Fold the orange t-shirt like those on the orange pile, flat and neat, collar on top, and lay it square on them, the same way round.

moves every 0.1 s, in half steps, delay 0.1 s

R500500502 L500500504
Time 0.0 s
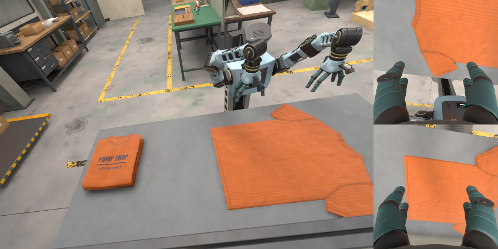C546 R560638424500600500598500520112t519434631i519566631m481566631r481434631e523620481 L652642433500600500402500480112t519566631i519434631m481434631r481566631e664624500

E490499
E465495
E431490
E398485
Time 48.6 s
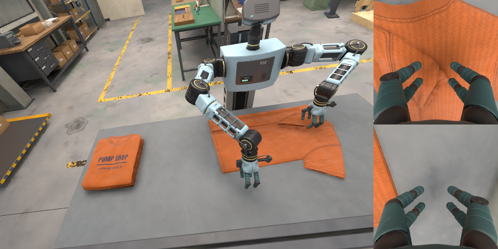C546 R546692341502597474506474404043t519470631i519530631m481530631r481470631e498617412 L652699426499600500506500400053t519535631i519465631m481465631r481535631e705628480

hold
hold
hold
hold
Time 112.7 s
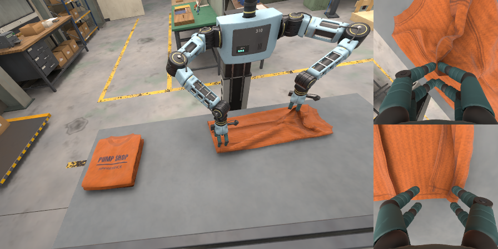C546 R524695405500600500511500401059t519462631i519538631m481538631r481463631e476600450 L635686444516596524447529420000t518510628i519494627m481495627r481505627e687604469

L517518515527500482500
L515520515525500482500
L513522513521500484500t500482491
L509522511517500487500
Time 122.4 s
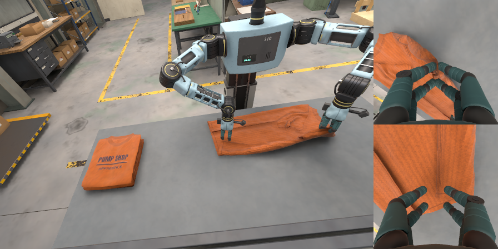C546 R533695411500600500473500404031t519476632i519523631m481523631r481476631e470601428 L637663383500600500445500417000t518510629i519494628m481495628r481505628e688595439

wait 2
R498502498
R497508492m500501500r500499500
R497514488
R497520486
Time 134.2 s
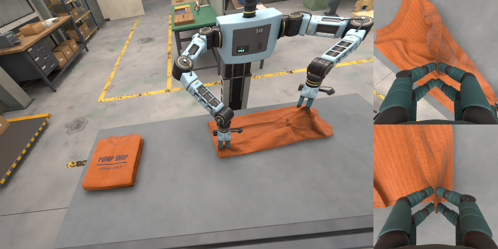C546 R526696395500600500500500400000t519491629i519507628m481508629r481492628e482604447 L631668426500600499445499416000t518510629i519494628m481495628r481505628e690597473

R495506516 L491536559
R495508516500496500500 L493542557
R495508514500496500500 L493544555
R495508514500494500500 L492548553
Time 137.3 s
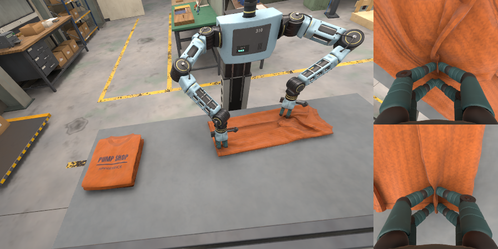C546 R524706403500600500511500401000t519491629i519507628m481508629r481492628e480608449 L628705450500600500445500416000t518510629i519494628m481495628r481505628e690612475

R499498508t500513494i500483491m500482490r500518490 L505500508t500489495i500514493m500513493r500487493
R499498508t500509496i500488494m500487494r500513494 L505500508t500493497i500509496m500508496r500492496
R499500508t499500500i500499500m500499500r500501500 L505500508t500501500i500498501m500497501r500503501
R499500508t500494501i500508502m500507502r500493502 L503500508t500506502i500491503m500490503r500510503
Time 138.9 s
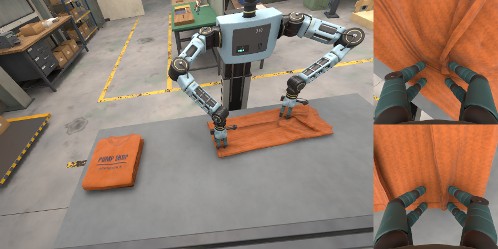C546 R523706407500600500511500401041t519474632i519531631m481531631r481475631e478607450 L631706453500600500445500416043t519532631i519473631m481473631r481527631e692612478

Rt500496500i500504500m500504500r500496500e502494498 L503500508t500504500i500495500m500495500r500505500
R499500508 L503500508
Ri500502500m500502500 L502500506t499502500i500497500
R499500506i500500499m500501500 L502500506r500501500
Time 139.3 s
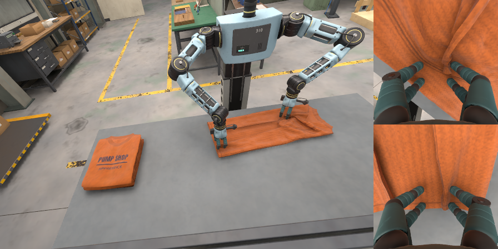C546 R523706408500600500511500401048t519470632i519534631m481534631r481471631e477606450 L631706454500600500445500417051t519536631i519468631m481469631r481532631e692612479

Ri500499500m500499500 Lt500498500i500505500m500505500r500495500
Ri500498500m500498500 Lt500493499i500510498m500510498r500490498
Ri500497500m500497500 Lt500489499i500515497m500515497r500484497
Ri500497500m500497500 Lr500488497
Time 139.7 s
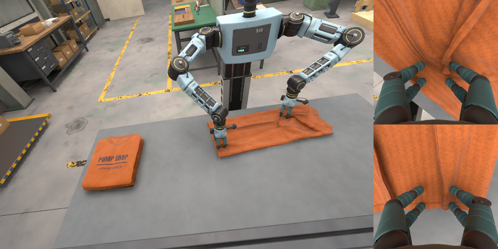C546 R523706408500600500511500401047t519470632i519533631m481534631r481471631e477606450 L631706455500600500445500417037t519530630i519476630m481477630r481523630e693611480

Ri500496500m500496500 Li500507499m500507499r500493499
Lt500496500i500502501
Ri500497500m500496500 Lt500498500m500500501r500501501
Li500499501m500499501
Ri500498500 Li500499501m500498501r500502501
Li500498501m500498501r500502501
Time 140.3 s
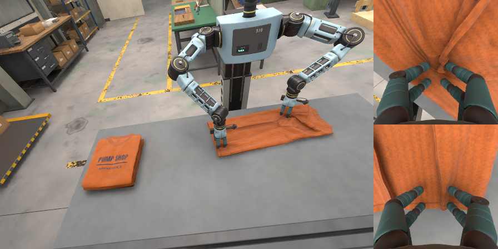C546 R523706408500600500511500401043t519470632i519529631m481530631r481471631e477606450 L632706455500600500445500417028t519525631i519481630m481481630r481519630e692611480

Lt500500501
hold
Rm500499501 Lm500499501r500501501
hold
hold
Rm500499500 Lt500499500
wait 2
R500496502 L498494500
R500486502i500500501 L498486498
R500474500 L496476496
R500464498i500501500m500500499 L496468494
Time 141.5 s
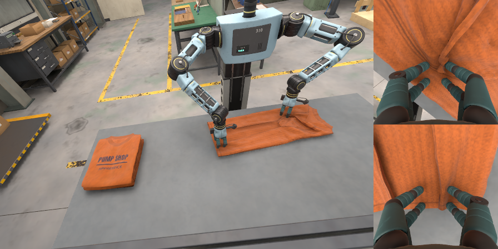C546 R523705408500600500511500401043t519470632i519529631m481529631r481471631e476605451 L631704454500600500445500417027t519524631i519481630m481481631r481520631e693611480

R500462498m500501500 L494464495t500508500i500487501m500487500r500512500e501482494
R500464498r500499500 L494466495
R500468498 L500468498500494500500
R498472494m500501500 L506468499500488500500r500505500
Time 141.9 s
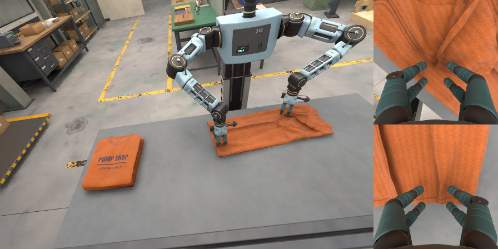C546 R523700408500600500511500401044t519470632i519530631m481530631r481470631e475604451 L631700453500600500445500416041t519530631i519473631m481473631r481527631e693609479

R495474492i500501500 L514464503500480500500
R493474489 L524460504500472500500
R493470487t500499500m500501500r500499500 L535456505500466500500r500501500
R491468485 L545456506500462500500
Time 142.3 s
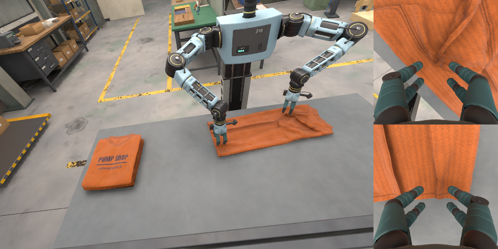C546 R522695406500600500511500401045t519470632i519531631m481530631r481470631e474602452 L633693453500600500455500411048t519532631i519468631m481468631r481532631e696606485

R491464483i500501500m500501500e498482500 L557454505500460498500
R491464483e504480496 L569456506500458498500
R490462481t500499500i500501500m500501500r500499500e504482496 L581458507500456500500
R490462481 L591462508500456500500t500501500i500499500r500501500
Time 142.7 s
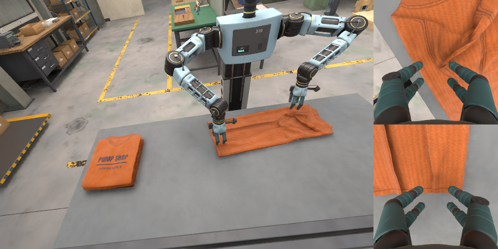C546 R521690403500600500511500401046t519469631i519531631m481531631r481469631e474599452 L641687454500600500474500404048t519532631i519468631m481468631r481532631e700603493

R490462481i500501500m500501500r500499500 L601466510500456500500
R490462481 L607472511502458500500
R491464483t500499500i500501500m500501500r500499500 L611476511500460498500
R491468485 L609480511500462498500
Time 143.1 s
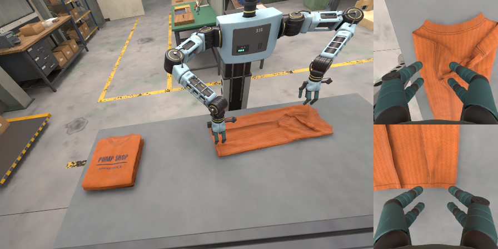C546 R520683399500600500511500401047t519468631i519532631m481532631r481469631e473597452 L659680455499600500501500400049t519533631i519468631m481468631r481533631e703598514

R491472487i500501500m500501500r500498500 L605484509500466498500e494494571
R491474489m500501500 L595488510500470500500e493498557
R493480491r500499500 L573492508500478500500e493502539
hold
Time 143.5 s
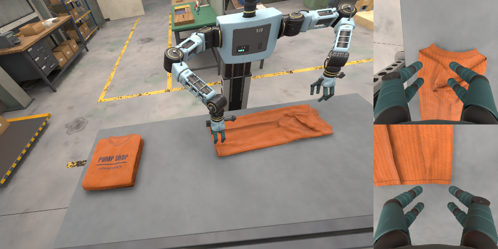C546 R518679397500600500511500401049t519468631i519532631m481532631r481467631e473595452 L676678456499600500520500402049t519533631i519467631m481468631r481533631e702597525

hold
hold
L500500502
hold
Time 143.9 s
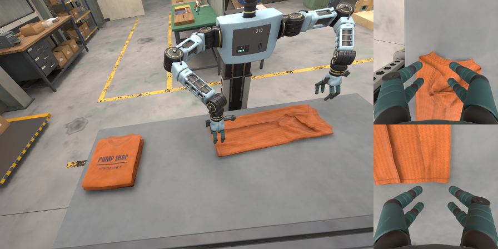C546 R518678396500600500511500401049t519468631i519532631m481533631r481467631e473595452 L679678457500600500524500403049t519533631i519467631m481468631r481533631e702597526

B500500501
B502502509
B506506522
B510510537
B513514550
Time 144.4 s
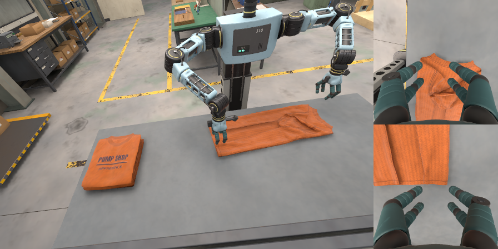C546 R522678394500600500514500401049t519468631i519532631m481533631r481467631e476595449 L682678459500600500526500403049t519533631i519467631m481468631r481533631e703597528

B516517562
B518519570
B520520575
B520521576
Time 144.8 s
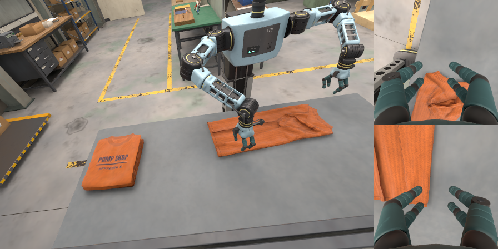C546 R553678381500600500530500405049t519468631i519532631m481533631r481467631e498595428 L699678472500600500542500409049t519533631i519467631m481468631r481533631e708597544

B519520575
B517519570
L497498503 B516517563
B514514552
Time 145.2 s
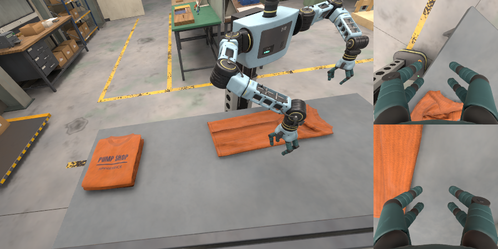C546 R594678373500600500550500413049t519468631i519532631m481533631r481467631e530595406 L717678493500600500560500420049t519533631i519467631m481468631r481533631e710597565

B510510539
B506506524
B503503510
hold
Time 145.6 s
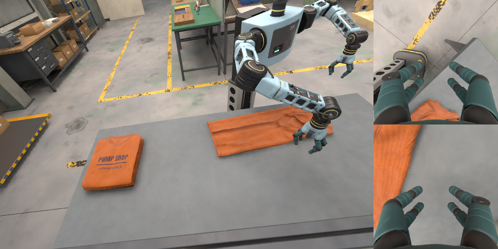C546 R618678372500600500561500420049t519468631i519532631m481533631r481467631e550595398 L726678507500600499570500428049t519533631i519467631m481468631r481533631e709597578

hold
hold
hold
E498502
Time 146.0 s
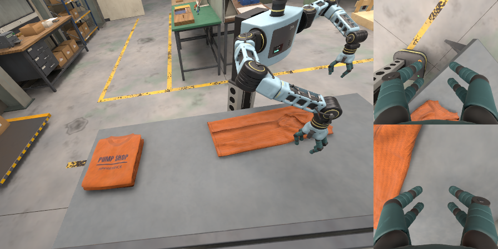C546 R617678372500600500560500420049t519468631i519532631m481533631r481467631e550595398 L725678507500600500570500428049t519533631i519467631m481468631r481533631e709597577

E481512
E456526
E435538
E434538
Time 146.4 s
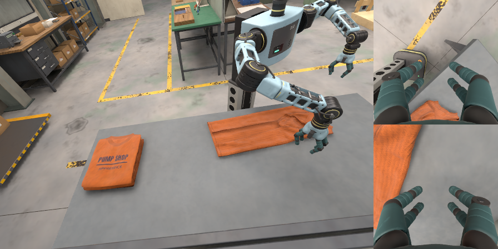C546 R617678372500600500560500420049t519468631i519532631m481533631r481467631e550595398 L725678507500600500570500428049t519533631i519467631m481468631r481533631e709597577

E454527
hold
hold
hold
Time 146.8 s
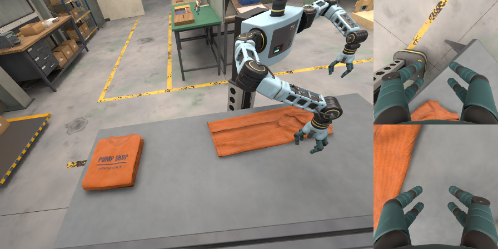C546 R617678372500600500560500420049t519468631i519532631m481533631r481467631e550595398 L725678507500600500570500428049t519533631i519467631m481468631r481533631e709597577

hold
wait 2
R501500516500494498500 L494500497500498500500
R507500533498488498500 L491500493500494500500t500499500i500502500m500502500r500498500
R512500551499484496500 L490502488500492500500i500501500m500501500r500499500
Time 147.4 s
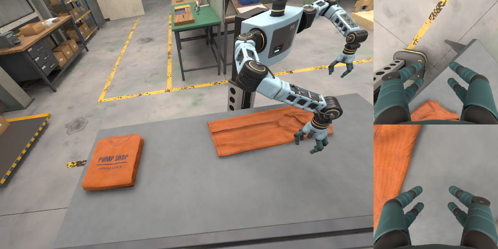C546 R618678373500600500562500421049t519468631i519532631m481533631r481467631e550595398 L725678506500600500570500429049t519533631i519467631m481468631r481533631e710597577

R515500559499480496500 L488502484500492500500i500502500m500502500r500498500
R516502563499478496500 L487504482500490500500i500500499m500499500r500499500
R518504568499476496500r500501500 L485504481500488500500t500499500i500502500m500502500r500498500
R517506570499474494500 L483504479500488500500i500500499m500501500r500499500
